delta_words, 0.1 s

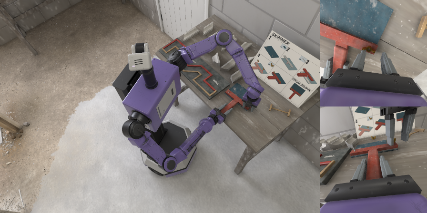R 242 1398 734, 76 17 63, 64 0 -77, 37. L 366 1377 718, 0 100 0, 79 0 -61, 45. Base. Camera 2266, -13 87 48, 99 14 0

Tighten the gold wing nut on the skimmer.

R near 3 cw 1 close 37 L left 3 down 4 away 13 tipaway 0 close 1 B500500500
